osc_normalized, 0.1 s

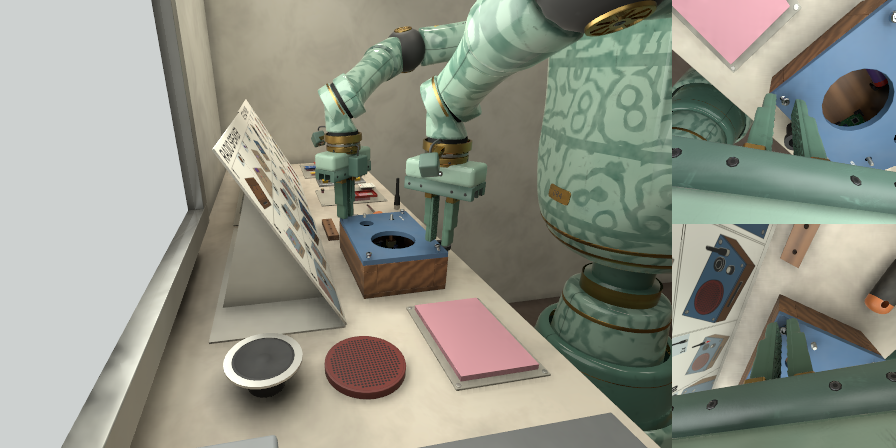R 517 -96 885, -1 0 -100, -69 -73 1, 8. L 376 63 895, 0 0 -100, 71 -71 1, 18. Base. Camera 556 629 1145, -3 -93 -37, -100 4 -3

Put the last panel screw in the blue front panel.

[-0.002, 0.000, -0.001, 0.000, 0.000, 0.000, 0.59, 0.000, 0.000, 0.000, 0.000, 0.000, 0.000, 0.58, 0.000, 0.000, 0.000]
